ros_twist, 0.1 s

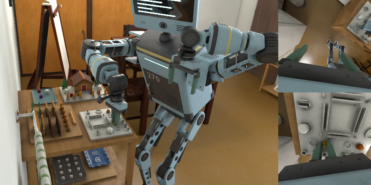R 446 37 30, 0 0 -100, -3 -100 0, 17. L 315 295 290, 0 0 -100, 0 -100 0, 110. Base. Camera 1170 905 740, -64 -64 -43, -73 68 8

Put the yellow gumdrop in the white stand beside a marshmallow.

right_twist: {linear: {x: -0.002, y: 0.004, z: -0.002}, angular: {x: 0.00, y: 0.00, z: 0.00}}
right_gripper: {position: 0.016}
left_twist: {linear: {x: 0.000, y: 0.000, z: 0.000}, angular: {x: 0.00, y: 0.00, z: 0.00}}
left_gripper: {position: 0.110}
cmd_vel: {linear: {x: 0.000, y: 0.000}, angular: {z: 0.00}}
